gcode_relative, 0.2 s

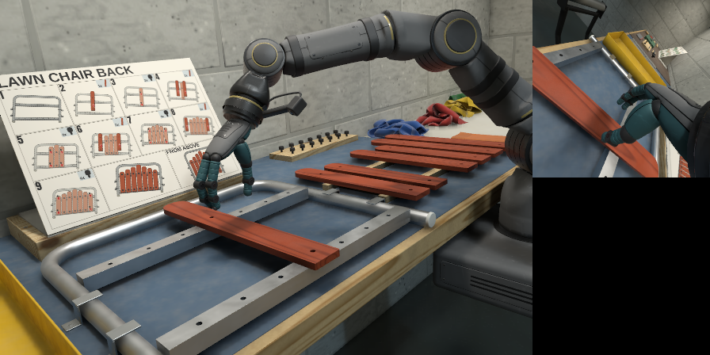R 342 495 89, 0 0 -100, -1 100 0, 54, tips 13 6 105, 20 72 105, 6 72 106. Base. Camera -169 863 289, 73 -63 -27, -67 -73 -10

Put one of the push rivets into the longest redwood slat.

G91 G1 X-0.7 Y-0.3 Z0.8 A0.0 B0.0 C0.0 S54.5
